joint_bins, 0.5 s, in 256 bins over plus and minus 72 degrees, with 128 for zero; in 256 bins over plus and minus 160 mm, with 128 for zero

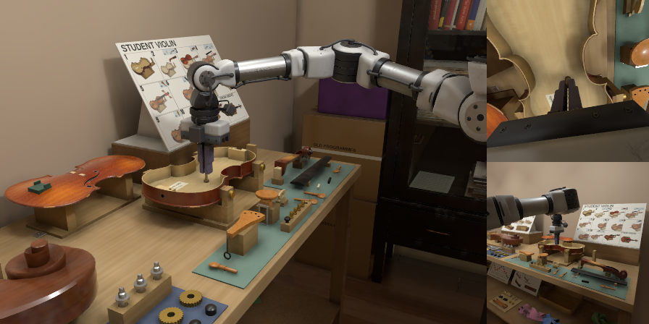R joints 41 102 -98 77 -77 85 -42, 846 -34 95, 0 0 -100, -97 24 0, 5. Torso joints 628. Base. Camera 497 931 464, 24 -91 -33, -97 -25 0

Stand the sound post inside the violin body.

128 127 128 128 127 127 128 37 128 128 128 128
